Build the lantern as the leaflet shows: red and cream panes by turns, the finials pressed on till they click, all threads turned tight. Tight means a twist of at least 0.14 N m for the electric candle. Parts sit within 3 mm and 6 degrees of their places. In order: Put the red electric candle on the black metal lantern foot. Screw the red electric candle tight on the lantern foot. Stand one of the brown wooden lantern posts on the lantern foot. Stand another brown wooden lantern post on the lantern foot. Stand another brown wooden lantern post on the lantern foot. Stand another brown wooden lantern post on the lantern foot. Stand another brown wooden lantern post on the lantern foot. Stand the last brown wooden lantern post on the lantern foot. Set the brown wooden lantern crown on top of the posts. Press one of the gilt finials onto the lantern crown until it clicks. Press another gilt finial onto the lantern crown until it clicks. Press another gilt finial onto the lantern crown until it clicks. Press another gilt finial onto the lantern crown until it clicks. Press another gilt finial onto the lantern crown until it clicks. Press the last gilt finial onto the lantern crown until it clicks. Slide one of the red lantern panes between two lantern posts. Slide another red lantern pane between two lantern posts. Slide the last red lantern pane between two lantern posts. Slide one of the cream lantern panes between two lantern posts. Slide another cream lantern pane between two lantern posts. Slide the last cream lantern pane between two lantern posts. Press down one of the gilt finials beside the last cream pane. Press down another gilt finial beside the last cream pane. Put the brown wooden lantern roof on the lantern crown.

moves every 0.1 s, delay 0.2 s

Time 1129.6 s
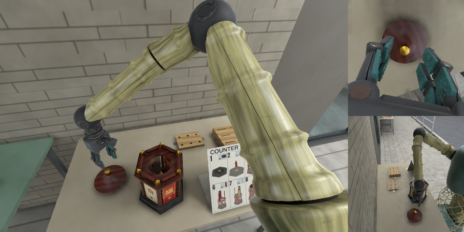C538 R422648357502600499447500415052e517521357 E485537

R497526501e491515504
R500514499e495507502
hold
R501500500
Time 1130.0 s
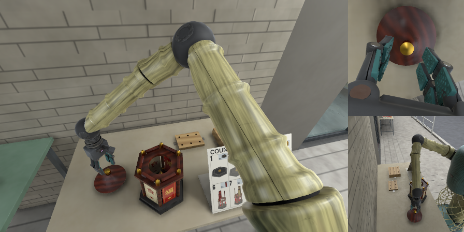C538 R418661359501600499447500415052e511528359 E485537

hold
hold
hold
R500510499500501500500
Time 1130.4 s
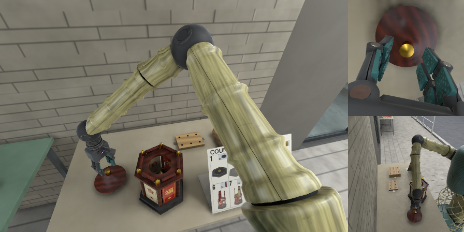C538 R418661359501600499447500415052e511528359 E485537

R500521498
R500524498
R500519499e494513503
R500510500
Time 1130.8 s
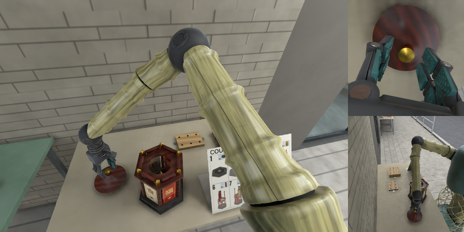C538 R419669358501600499446500416052e509532359 E485537

hold
hold
R500500499500500500460
R500500500500500500460
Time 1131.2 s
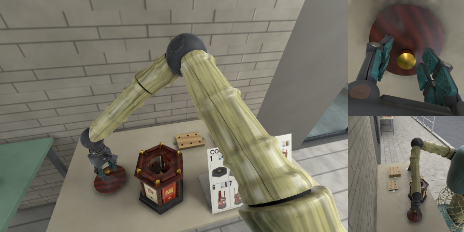C538 R419671358501600499446500416052e508534360 E485537

R500500500500500500460
R500500500500500500475
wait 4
R500484500
R501467499
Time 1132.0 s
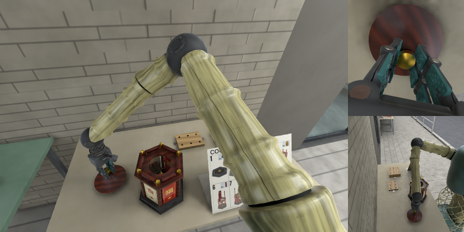C538 R419671358501600499446500416025e508534360 E485537

R504454499e518473494
R507449498e523472494
R507447499e524471493
R507447499e524472492
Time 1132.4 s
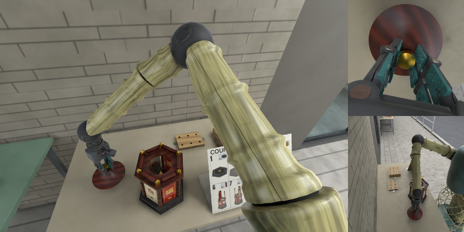C538 R420653358501600500446500416025e515523357 E485537

R508447499e524473491
R509449498e523475490
R512451498e526476490
R517454497e529478490
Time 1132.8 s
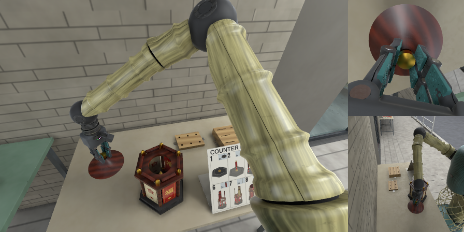C538 R424630357501600499446500416025e526510353 E485537

R524459496e533478490
R531464495e537480490
R536469495e541482490
R540473494e544485490
